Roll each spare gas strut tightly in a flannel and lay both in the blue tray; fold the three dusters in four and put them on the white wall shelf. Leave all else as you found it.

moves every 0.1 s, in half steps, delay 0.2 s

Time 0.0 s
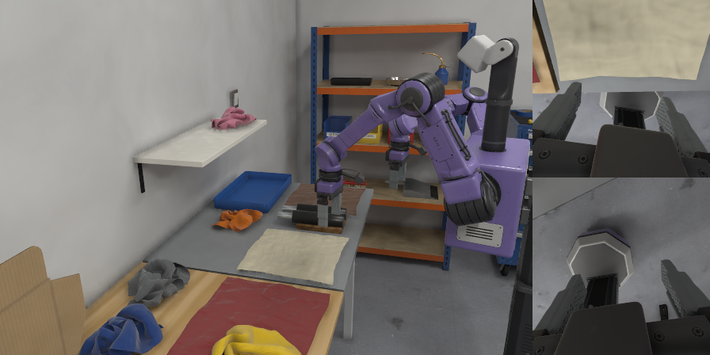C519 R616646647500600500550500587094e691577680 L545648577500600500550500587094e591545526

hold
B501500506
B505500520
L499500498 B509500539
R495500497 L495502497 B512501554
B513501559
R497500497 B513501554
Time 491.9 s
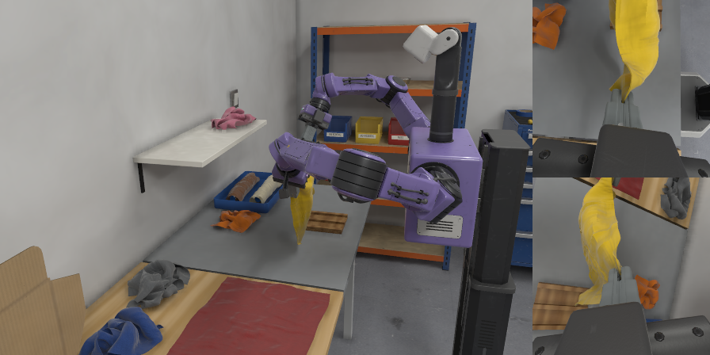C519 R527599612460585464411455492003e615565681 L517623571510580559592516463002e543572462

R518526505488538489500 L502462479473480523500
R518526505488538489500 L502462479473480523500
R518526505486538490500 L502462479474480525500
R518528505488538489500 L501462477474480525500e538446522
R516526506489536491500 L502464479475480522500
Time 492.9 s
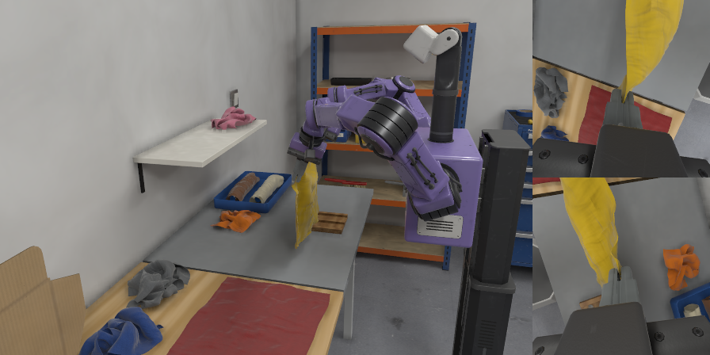C519 R533609614456585471414469541003e622565683 L518609564473592529592534479002e557550468

hold
hold
hold
hold
hold
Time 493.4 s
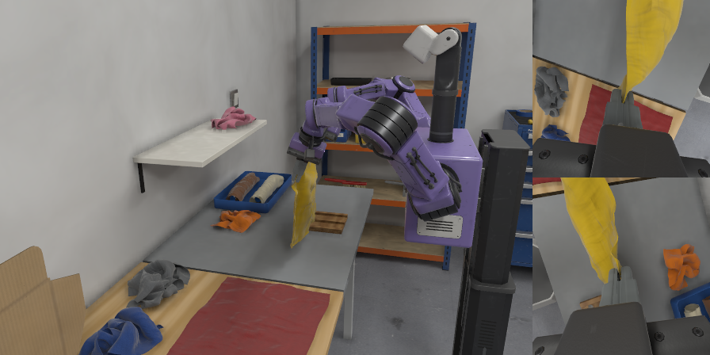C519 R533609614456585472414469541003e622565683 L518609564473592529592534479002e557550468

hold
hold
hold
hold
hold
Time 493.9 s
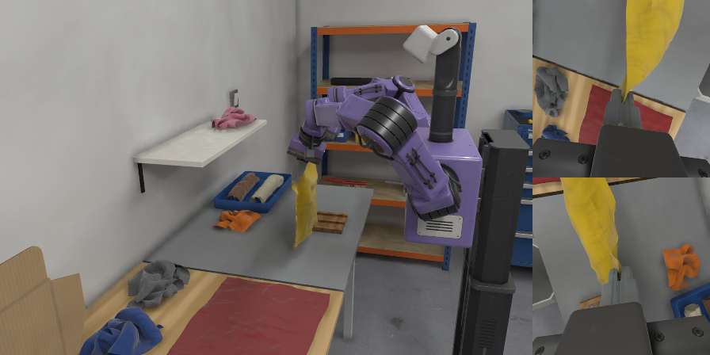C519 R533609614456585472414469541003e622565683 L518609564473592529592534479002e557550468

hold
hold
hold
hold
hold
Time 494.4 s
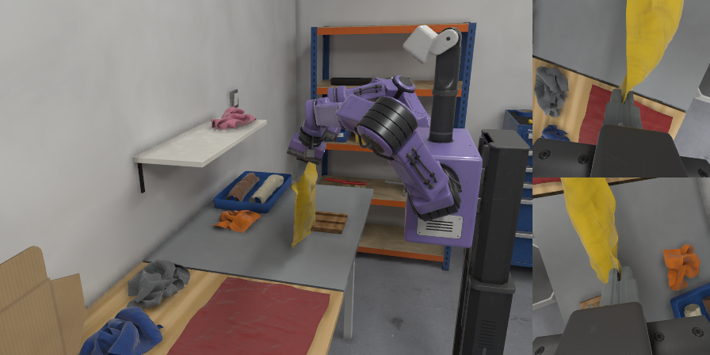C519 R533609614456585472414469541003e622565683 L518609564473592529592534479002e557550468

hold
hold
hold
hold
hold
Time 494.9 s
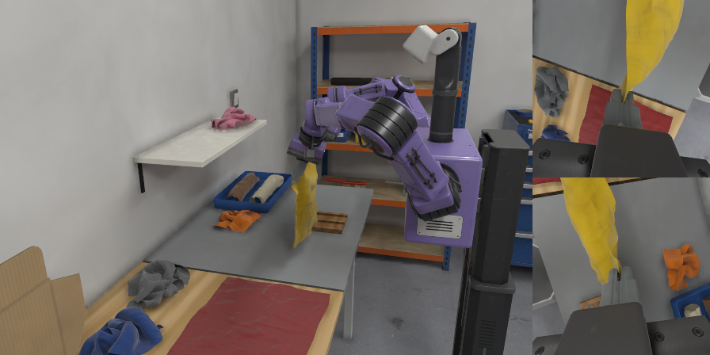C519 R533609614456585472414469541003e622565683 L518609564473592529592534479002e557550468

R521510494498498494500 L522510491498502494500e495514489
R544518487497496489500 L542520481497502489500e491524478
R561526481495494485500 L559528474495504483500e493528471
R564528478495492483500 L562530471494504481500e498522473
R561532480494492481500 L558532472494504481500
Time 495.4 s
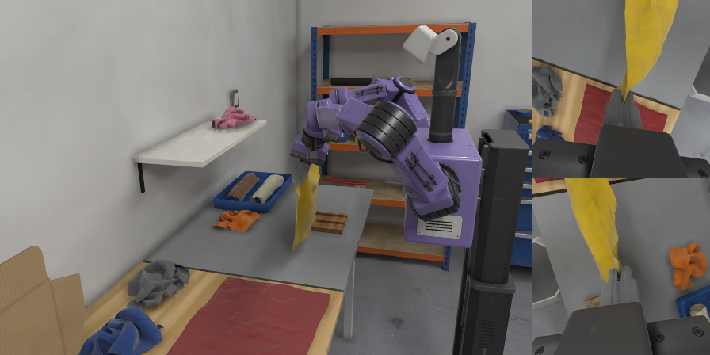C519 R537611612459586470413472540003e623566683 L522611562476593528593530478002e557552466

R550536485495492483500 L549536477494504481500
R533544490496494487500 L531542484
R513552496 L512550492
R494558502 L494558500
R479562506 L478562504499500498500
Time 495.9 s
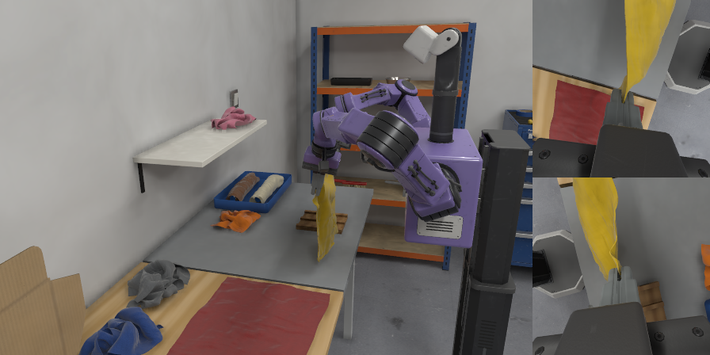C519 R548619609471589465408484536003e626569685 L532619557488596525595518475002e556556462

R464562511 L463562509
R452562515e458512498 L452562515
R443560517e453512497 L443560517
R439560519e448512493 L437560519
R435560520e448512493 L433558520
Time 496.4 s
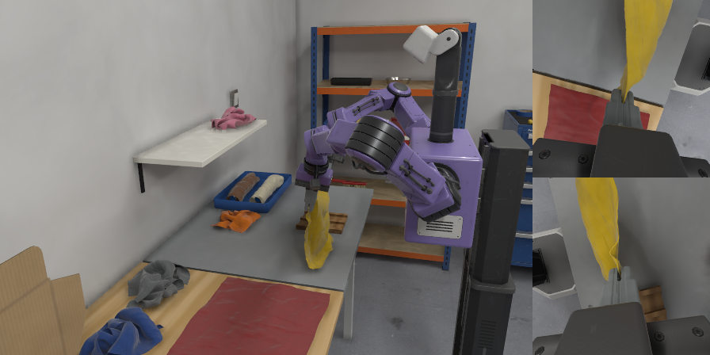C519 R542631611472589465408485536003e620571685 L526631559490596524595517475002e551558465

R433558520 L431558521
R431558521 L431558521
R431556521 L431556521
R431554521 L431554521
R431552521 L431552521
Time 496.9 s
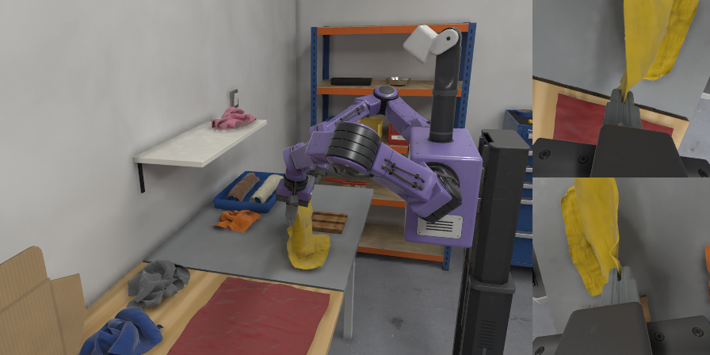C519 R528644615472589465408485536003e609574684 L512644563490596524595516475002e542562473

R429548521 L429548520
R429548521 L429546521
R429546521e449534482 L429546521
R429546521 L429546521
R429546521 L427546522
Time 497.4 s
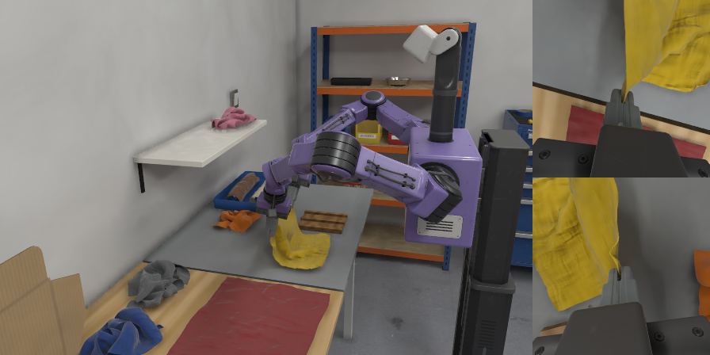C519 R513655619472589465408485536003e598578680 L497655567490596524595516475002e534568482

R430546523 L427546522
R429546521 L427546522e473554542
R433544520 L433544520
R452530515 L453530516
hold
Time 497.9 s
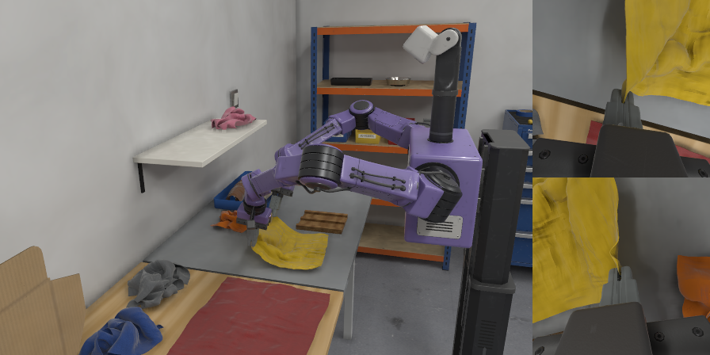C519 R498665624472589465408485536003e587586676 L482665572490597524595516474002e528578492

R492502502
L500498500
hold
hold
hold
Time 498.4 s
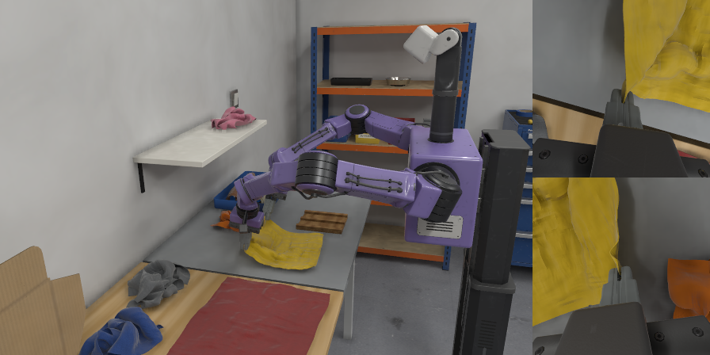C519 R494668625471589465408484536003e583589673 L478668573489596524595517475002e526582495

hold
hold
hold
R500502500
Re498500501 L500502500e498494501
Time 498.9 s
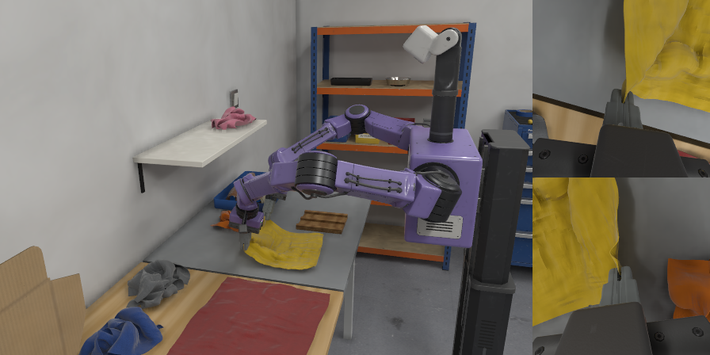C519 R494668625471589465408485536003e583589673 L478668573489596524595517475002e526583495

Re496494499 Le497490503
Re495486497 Le495484506
R500500500e493482496 Le495482506
Re493478496 Le494478508
Re490476495 Le494476508
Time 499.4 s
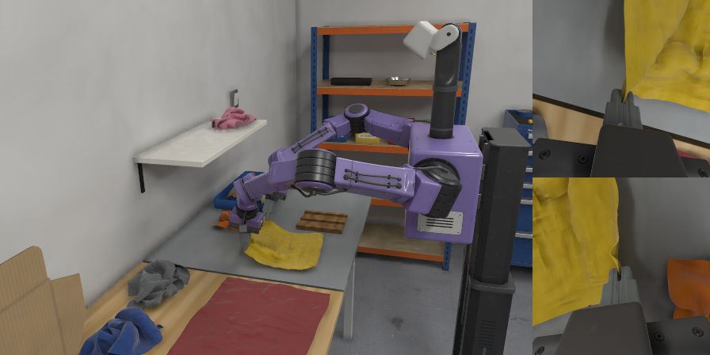C519 R494668625471589465408485536003e582588673 L477668573489596524595517475002e526581496

Re490476495 Le495474510
Re489476493 Le495476510
Re491476492 Le495476512
Re491478492 Le497478509
Re492480494 Le498482507
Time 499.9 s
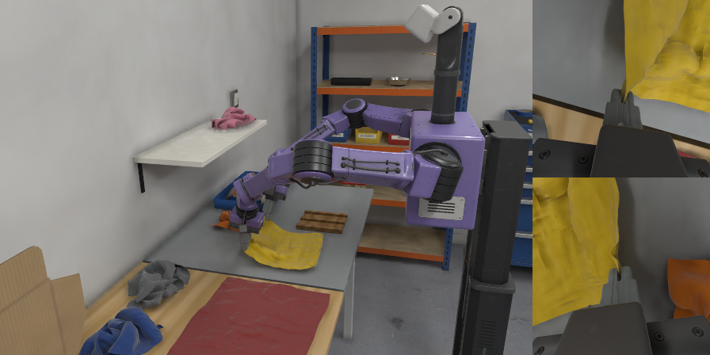C519 R494668625471589465408485536003e580584672 L478668573489596524595517475002e524576498

R500498500e494484495 L500498500e498484507
Re496488495 Le499486504
R500496500
R500498500
hold
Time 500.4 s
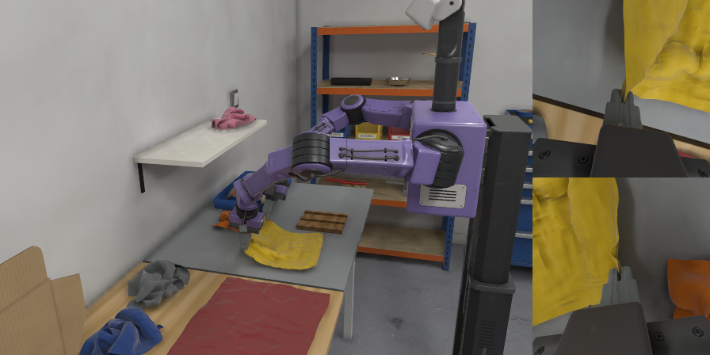C519 R494668625471589465408485536003e579580671 L478668573489596524595517475002e524573500

hold
R521478500501502504500 L522478491502498506500
R542460502503504510500 L547458482503498510500
R563446500503504511500 L568446475506498513500
R570448496506506513500 L578448474506498513500
R570460491507508517500 L578462474505496517500e525418473
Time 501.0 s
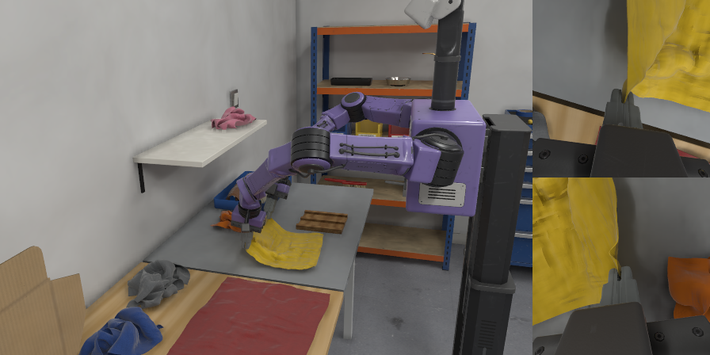C519 R496666625469589466409482537003e581576673 L480666572487596525595520476002e524568498

R567476488508510519500e534424509 L575476473506494521500e527422486
R568492484506510521500e533452513 L575492473507494523500e522442491
R569504481506510521500e543502531 L576504475507494523500e515474481
R571516479505512524500 L578516476508494525500e502516464
R569526479506514527500 L578526476509494529500e490554453
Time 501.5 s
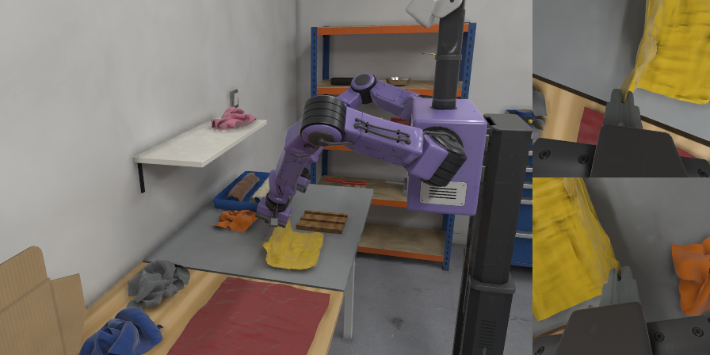C519 R510658624456586473414469541003e590561677 L496658567473592529592534479002e530551492

R565536480507516531500 L575536479510492533500e482580453
R561542481510516534500 L571542480512492534500
R556548485516514531500 L564548483510492533500
R550550487524512524500 L556550485505494532500
R543554489531510520500 L548554487500496529500
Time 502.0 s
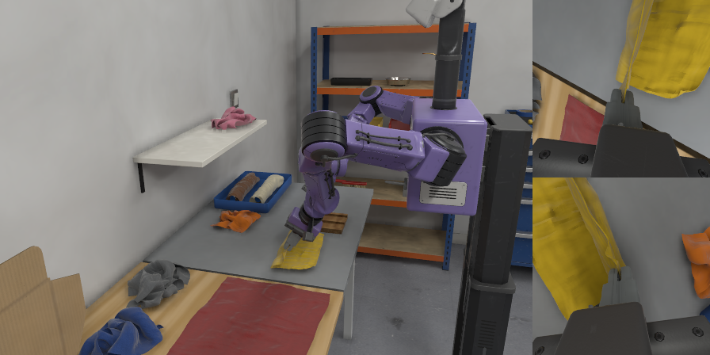C519 R525664619439577481425452546003e601577686 L512664562454583532584552486002e528561484

R539556490534510515500 L540556488497496526500
R527544492526508511500 L529544491498496520500
R515524495
R506508498507502504500
L502502499499500502500
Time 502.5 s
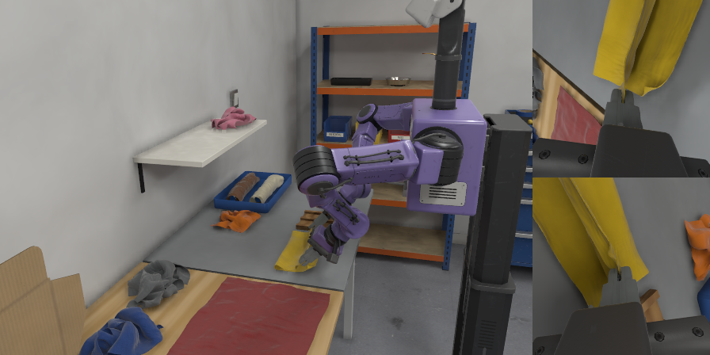C519 R534675616428569500436434540003e597592683 L522675559437571531572568489002e525580489

hold
hold
hold
hold
R481474508489496493500 L479474506501502489500
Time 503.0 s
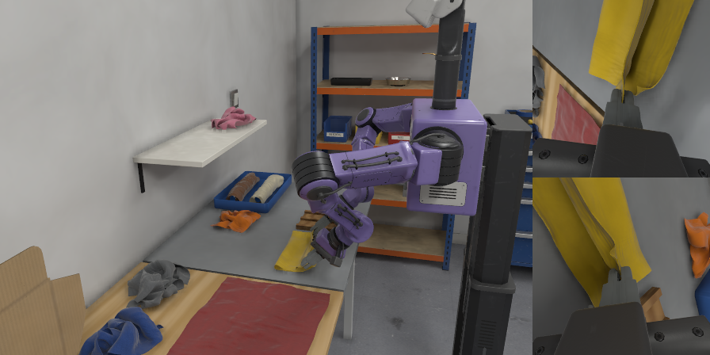C519 R535676616427568503438432538003e596594682 L523676559435570530570570489002e524582490

R460448514478494488500 L455448511502504480500
R443428517468490483500 L437426519502504472500
R436422517465490481500 L433422520501506468500
R432424518471490480500 L431424521499506469500
R429428521480488477500 L429430521497506470500
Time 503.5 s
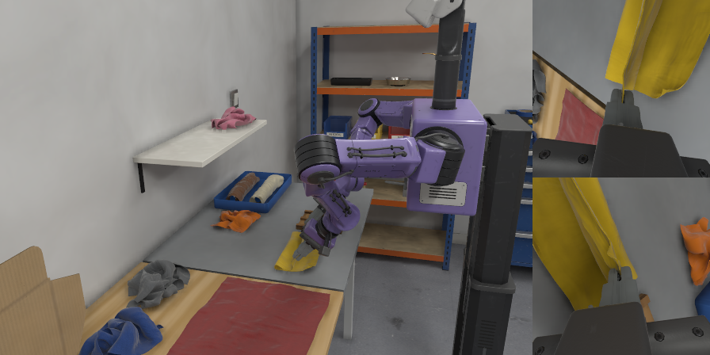C519 R529669618432573492432441543003e599586685 L516668561444576531578562488002e525572486

R427440522486488475500 L427442522493506471500
R425450523491488476500e451394454 L427452522494506473500e523416547
R427468522494492481500e447416449 L430470523496504478500e514444552
R431484521496494487500e449444451 L434486522498502486500e504474547
R444504517497496490500 L447506518497502490500e495500539
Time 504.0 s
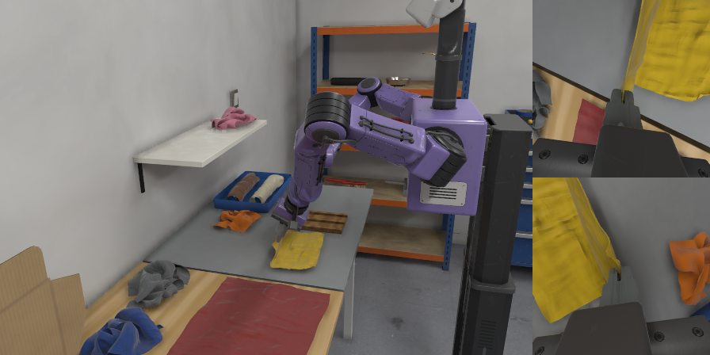C519 R515656622447581477419460543003e596566683 L501656565463588530588543483002e531550489

R462518512 L464518511498502492500e492512528
R489526503500500500500 L490528503500500500500e491516517
R514530498502504508500 L515530493502498508500
R540532488503506511500 L540532488504498513500
R556532483505508515500 L556534483505496517500
